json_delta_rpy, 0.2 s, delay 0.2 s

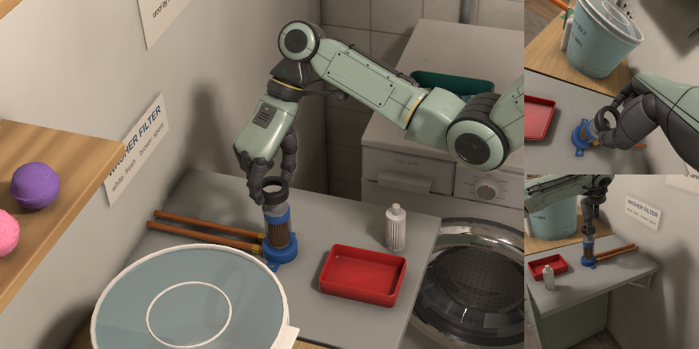R 681 -8 173, 0 0 -100, 36 93 0, 33, tips 18 20 149, 19 91 150, 8 53 76, -13 51 68. Base. Camera 191 1058 1198, 33 -69 -65, -93 -37 -8

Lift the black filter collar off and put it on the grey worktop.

{"arm": {"position": {"x": 0.0, "y": 14.2, "z": -0.5}, "rotation": {"roll": 0.0, "pitch": -0.1, "yaw": -8.1}, "grip": 0.16}}
